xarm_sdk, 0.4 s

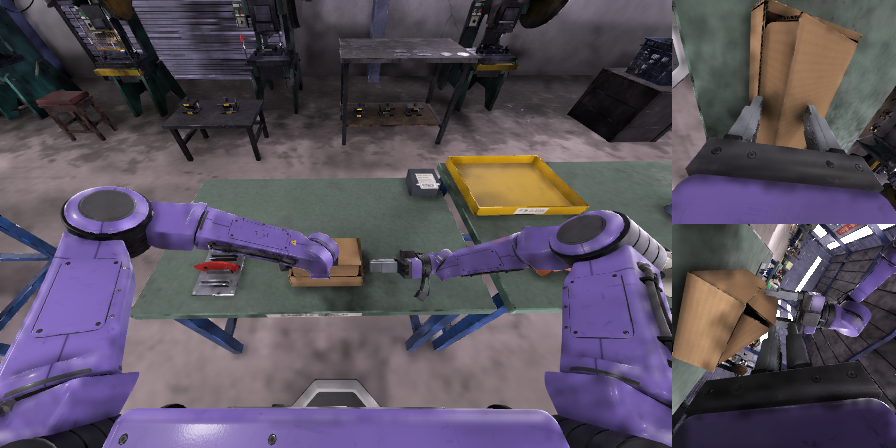R 451 -110 132, -2 100 0, -70 -1 72, 13. L 473 41 104, 41 0 -91, 91 1 41, 58. Base. Head 0 50. Camera 126 0 708, 64 0 -77, 0 -100 0
right.set_servo_cartesian([451.2, -109.8, 131.7, 89.9, 44.1, -179.1])
right.set_gripper_position(116)
left.set_servo_cartesian([473.3, 41.1, 104.4, 155.8, -0.1, 90.5])
left.set_gripper_position(524)
base.move(0.0, 0.0, 0.0)
head.move(0.1, 50.0)

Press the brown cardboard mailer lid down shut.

right.set_servo_cartesian([452.9, -109.6, 131.4, 89.9, 44.1, -179.1])
left.set_servo_cartesian([466.9, 40.9, 89.6, 172.2, -0.2, 90.5])
left.set_gripper_position(591)
base.move(-0.2, 0.0, 0.0)
head.move(0.2, 50.0)
